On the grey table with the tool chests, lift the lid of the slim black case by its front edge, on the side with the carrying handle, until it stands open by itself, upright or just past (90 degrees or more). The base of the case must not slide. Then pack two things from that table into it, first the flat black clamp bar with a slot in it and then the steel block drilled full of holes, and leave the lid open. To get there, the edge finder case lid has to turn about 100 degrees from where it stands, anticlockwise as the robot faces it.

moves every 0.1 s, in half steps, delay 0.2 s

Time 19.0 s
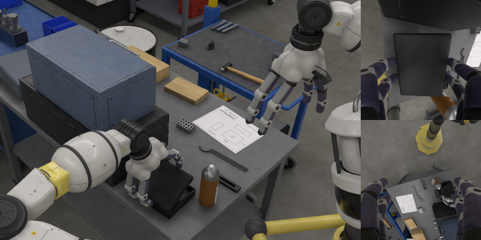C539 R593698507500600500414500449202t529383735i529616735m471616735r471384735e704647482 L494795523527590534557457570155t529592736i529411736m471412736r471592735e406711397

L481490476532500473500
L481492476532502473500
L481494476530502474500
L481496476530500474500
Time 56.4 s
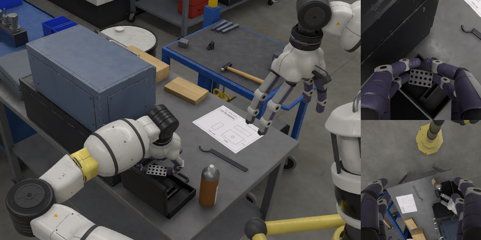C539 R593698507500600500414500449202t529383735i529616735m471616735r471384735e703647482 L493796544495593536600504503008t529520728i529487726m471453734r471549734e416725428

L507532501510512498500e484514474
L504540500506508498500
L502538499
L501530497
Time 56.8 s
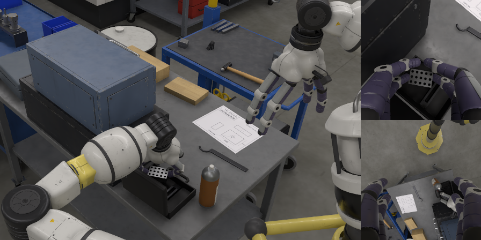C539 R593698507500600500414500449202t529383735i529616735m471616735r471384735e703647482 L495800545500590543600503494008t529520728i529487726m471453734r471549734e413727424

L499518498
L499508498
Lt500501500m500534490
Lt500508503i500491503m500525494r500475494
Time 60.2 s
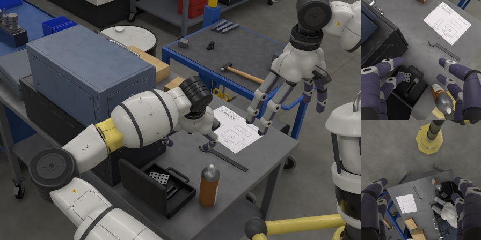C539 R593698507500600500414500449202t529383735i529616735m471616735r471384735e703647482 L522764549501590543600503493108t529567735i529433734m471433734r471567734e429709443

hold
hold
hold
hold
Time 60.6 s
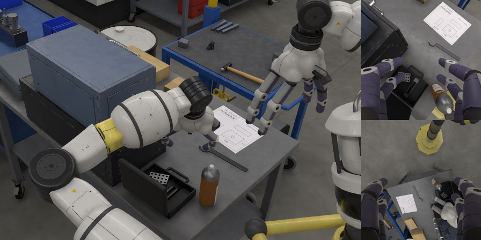C539 R593698507500600500414500449202t529383735i529616735m471616735r471384735e703647482 L522764549501590543600503493108t529567735i529433734m471433734r471567734e429710443

hold
hold
hold
hold
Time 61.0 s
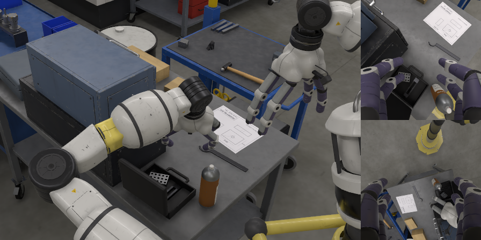C539 R593698507500600500414500449202t529383735i529616735m471616735r471384735e703647482 L522764549501590543600503493108t529567735i529433734m471433734r471567734e429710443

done
